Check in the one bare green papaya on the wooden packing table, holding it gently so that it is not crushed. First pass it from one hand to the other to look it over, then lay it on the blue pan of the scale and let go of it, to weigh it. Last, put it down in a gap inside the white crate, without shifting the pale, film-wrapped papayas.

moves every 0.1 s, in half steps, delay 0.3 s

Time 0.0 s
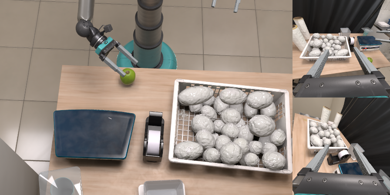C566 R499843435575526440450465421080e456822539 L588820490479541411403482514080e565835583

hold
R498500500502498500500 L494502499
R496502501504496499500 L485506496502504498500
R490504503508492499500 L468512490503508495500
R487506506512486498500 L455522484503512495500
R483510507516482500500 L436532479505516493500
R477512509520478499500 L419538473507518491500
R473514510524474499500 L405540471508520489500e467506484
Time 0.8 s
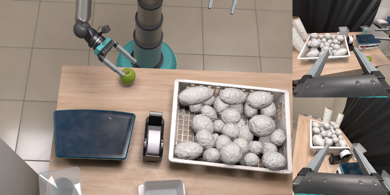C566 R497844435578528445453468418080e454821537 L583822488477543413403484518080e564836583

R471512510526472498500 L395540473508522489500e467506481
R471512510526472498500 L391536475508524489500e469504480
R471512512524472499500 L392534479508524489500e471502480
R475512512524474499500 L394534481509524491500e473502478
R477510511522476499500 L392534481509524491500e480502475
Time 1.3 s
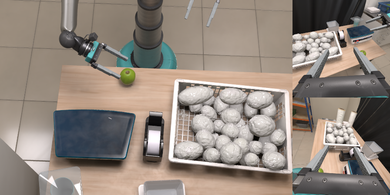C566 R490847438588537471473488404080e441817525 L559832481466551421407491535080e557837581

R481508509516480498500 L394534481508524489500e508502471
R485506506512486498500 L398534480508524489500e527502464
R490504503508492501500 L400538480508524489500e512502456
R496502503504496501500 L398538478509524491500e503500447
L404534479509522491500e516498439
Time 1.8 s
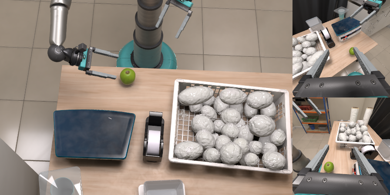C566 R484850441592538497494507400080e434812510 L530841475455561435416497554080e552838574

L417530482507518491500e518496439
L433524485505516493500
L448518489505512495500e495494462
L469512494504508497500e500494474
L488504498e505498489
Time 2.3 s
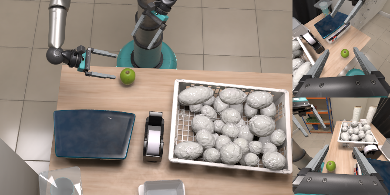C566 R483850441592539501497510401080e433812507 L505850470450570449428500570080e555837560

hold
L500500500
hold
hold
L502504500
R500498500e498506500 L500508500e500510500
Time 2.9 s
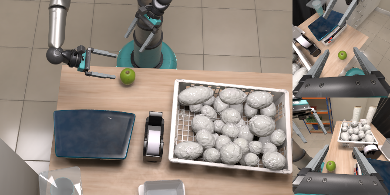C566 R483850441592539501497510400080e433812507 L499852469449572453432500573080e555836554

Re496512503 L500514500e500516500
Re494514503 L500518500e500520500
Re494514503 L500520500e500522500
Re492518503 L500524500e500526500
Re492520503 L500528500e500530500
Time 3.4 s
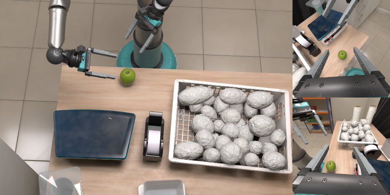C566 R483850441592539501497510400080e433813507 L499854469449572453432500573080e555838554

R500498498e492522503 L500532500e500534500
Re492524501 L500536500e500536500
Re490526503 L500538500e500538500
Re490528503 L500540500e500540500
Re490528501 L500542500e500542500
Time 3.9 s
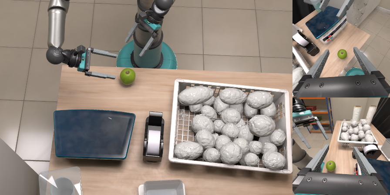C566 R483850441592539501497510401080e431818508 L499862469449572453432500573080e555845554

Re492528501 L500542500e500542500
Re492530499 L500544500e500542502
Re492530499 L500546500e500542502
Re492528499 L500546500e500542502
Re492528497 L500544500e500542502
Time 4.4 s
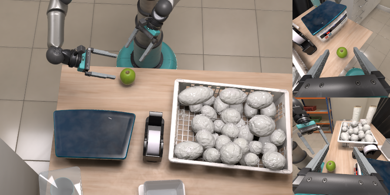C566 R483850441592539501497510401080e428825509 L499873469449572453432500573080e555856554

Re493530497 L500544500e500542502
Re493530497 L500542500e500542500
Re493528495 L500540500e500542500
R500500500e493528495 L500536500e500542500
Re493530495 L500534500e500540498
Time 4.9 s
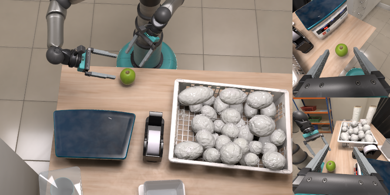C566 R483850441592539501497510401080e426835508 L499886469449572453432500573080e555870555

Re493528493 L500532500e499540496
R500500500e495524495 L500530500e500534498
Re497520494 L500526500e500526500
R500502500e497516496 L500522500e500522500
Re497512496 L500518500e500518500
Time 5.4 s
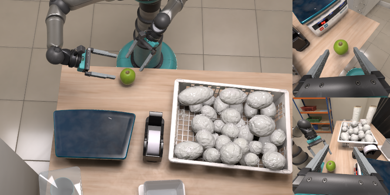C566 R483850441592539501497510401080e424841507 L499895469449572453432500573080e555879554

L500514500e500514500
L500508500e500508500
L500506500
hold
hold
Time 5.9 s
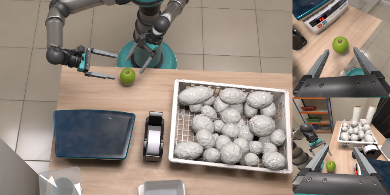C566 R483850441592539501497510401080e423845506 L499900469449572453432500573080e555885554

hold
L500500500e510500497
Le536496485
Le561490473
Le568484466
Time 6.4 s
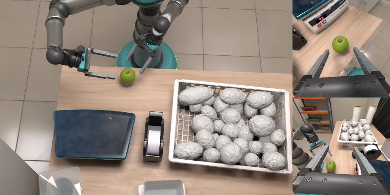C566 R483850441592539501497510401080e423845506 L499901469449572453432500573080e555885554

L500500500e566478464
Le563474463
Le561470461
Le557466460
L500498500e553460458
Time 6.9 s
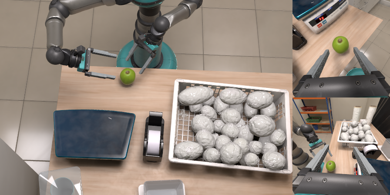C566 R483850441592539501497510401080e423845506 L499901469450572453432500573080e569882547

Le548456457
L498500498e541456460
L497508494e524470470
L493516491e505486481
L488528486e490498489
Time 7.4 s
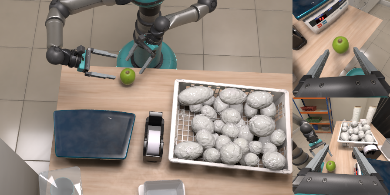C566 R483850441592539501497510401080e423845506 L499901469450572453432500573080e584872536

L481536479e478506491
L476538475e472508490
L476536475
L477536477
L477534479
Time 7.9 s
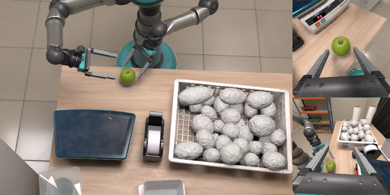C566 R483851441592539501497510401080e423845506 L496908465449572453432500573080e584868531

L477530481
L484524484
L491514491
hold
hold
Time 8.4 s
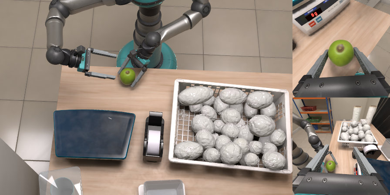C566 R483850441592539501497510401080e423845506 L490917459449572453432500573080e575870528

L500500500500500500497
hold
hold
L500500500500500500497
hold
L500500500500500500497
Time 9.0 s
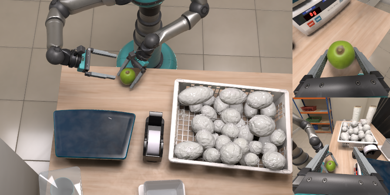C566 R483850441592539501497510401080e423845506 L489918458449572453432500573077e574870527

hold
L500500500500500500497
hold
hold
hold
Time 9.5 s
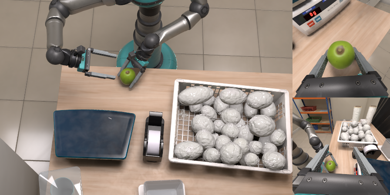C566 R483850441592539501497510401080e423845506 L489918458449572453432500573072e574870527

L500500500500500500497
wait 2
L502490500500498502500
L504478497503496506500
L507464493506492511500
L513454490508488515500
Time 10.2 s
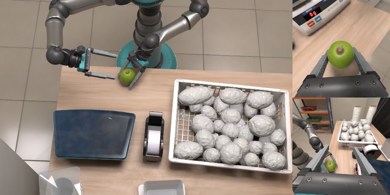C566 R483850441592539501497510401080e423845506 L489918458449572453432500573069e574870527

L518446487511484519500
L524442484511480523500
L529446480514478526500
L531452479514478528500
R502500500 L533456477514478526500
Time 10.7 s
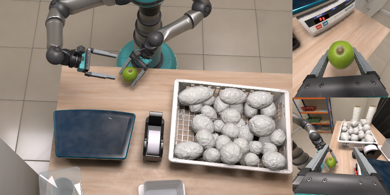C566 R483850441592539501497510401080e423845506 L492908456446569452426488566069e577870528

R504502501e507514495 L533456477514478526500
R510506501e511522494 L535458477514478526500
R520508501e513524494 L535458477514476528500
R531512502e517528493 L533458477516476528500
R538518501e521534491 L533458477516478528500
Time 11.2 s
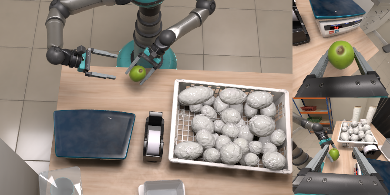C566 R484851441592538501497509400080e424848506 L501894450439561449421458544069e582870531

R546520499e519530493 L535458475514478526500
R551522501 L535458477514478526500
R553522503 L533456477514476526500
R553522501 L535458477514476526500
R547520501498498500500 L531462479512480525500e506496499
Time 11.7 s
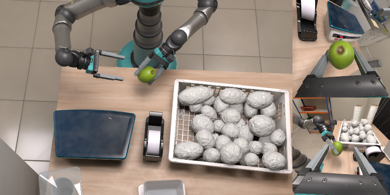C566 R492854441592539501497510401080e428854504 L510884444436553444427436523069e583870532

R540516500 L528468482511484521500
R533512501500500500500 L522474485508486517500
R522510501 L515480490506490513500
R510506501 L507488495503494506500
hold
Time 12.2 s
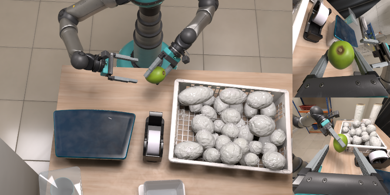C566 R506860442592539501498509400080e431857503 L518874439436546438441419500069e584869533

R500500500 L500498500500500500500
hold
L500500500
R502500500
R510502501
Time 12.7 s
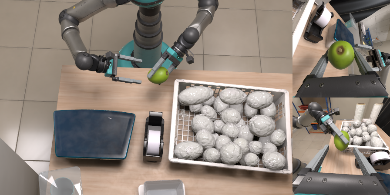C566 R509861442592539501497509400080e431858502 L520871437437544436446416495069e584869533

R522506499500500502500
R538510499501500504500
R550516497501502504500
R552520499
R551522501
R551520501
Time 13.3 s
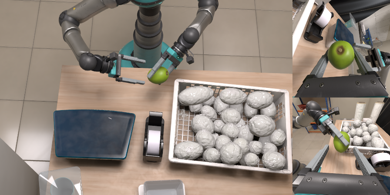C566 R513862441592540501497509400080e432858500 L520871437437544436446416495069e584870533

R548520499
R542520500
R532516499
R518508499
R506502499
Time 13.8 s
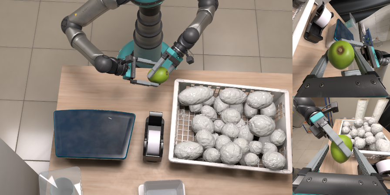C566 R527868441591541501497509400080e434860495 L520871437437544436446416495069e584870533

hold
R500500502500500500497
hold
R498500500500500500497
hold
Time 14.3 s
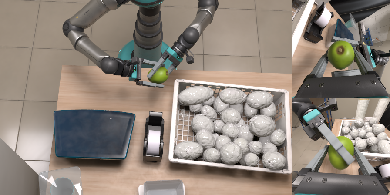C566 R532870441591541500496509400080e436861493 L520871437437544436446416495069e584870533

R500500500500500500497
hold
R500500500500500500497
R500500500
hold
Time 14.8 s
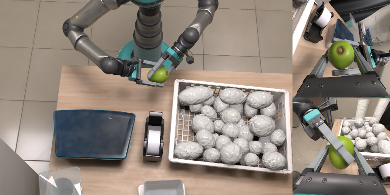C566 R532870441591541500496509400073e436861493 L520871437437544436446416495069e584870533

hold
L500500500500500500511
hold
hold
hold
L503498504
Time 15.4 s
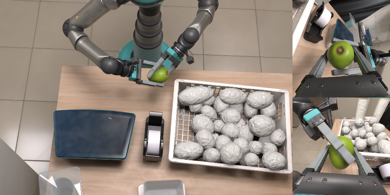C566 R532870441591541500496509400072e436861493 L520871437437544436446416495078e584870533

R500498500500500500497 L510494511
L521486521
R500500500 L533476534
R497502496500502502500 L543470544500500498500
R491504491500504502500 L548466550499502496500
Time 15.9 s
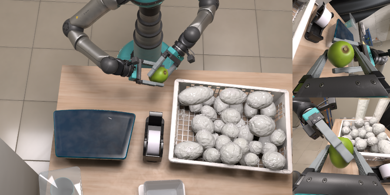C566 R532870441591541501497509400071e436861493 L522870438437544436446416495080e585870533

R481504480501510504500 L552472549499506490500
R467506468503518508500 L549480546495508482500
R455508456506526511500 L544488540495510477500
R444512447508530513500 L541492534494514473500
R437514440508532515500 L543494530494514471500
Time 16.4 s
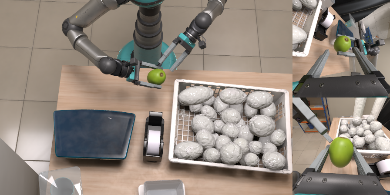C566 R529871438590543496491510401070e435860493 L534863450438547437441419497080e595868541

R435514439506534515500 L541496532491514469500
R435514439506534515500 L541496532491514469500
R435514441506534515500 L543496532493514469500
R435514441508534515500 L543496532493514469500
R433514441508536515500 L543496532491514469500
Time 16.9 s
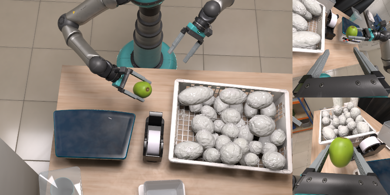C566 R513874423580555474461513409070e431856496 L545861460445558440422438511080e606860547

R433514441506536515500 L541494532491514469500
R433514443506534515500 L541494531493514469500
R433514443508534515500e505500479 L543494530494512471500
R436512447506532513500e537544478 L538494527494512473500
R440514448506530513500e567576474 L534496525494510475500
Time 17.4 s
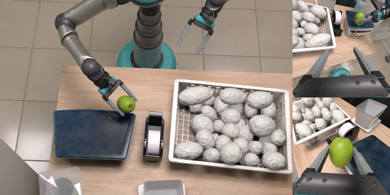C566 R495878407560567455433512427070e429852493 L557860469456568442410464525080e614852553

R442520450508532513500e576574467 L529498520495508480500
R445524455508532515500e570552464 L520498515496506486500
R450528461506530515500e560538469
R459530466506524511500e549526473 L502500502500502498500
R468528474505520509500e539520478
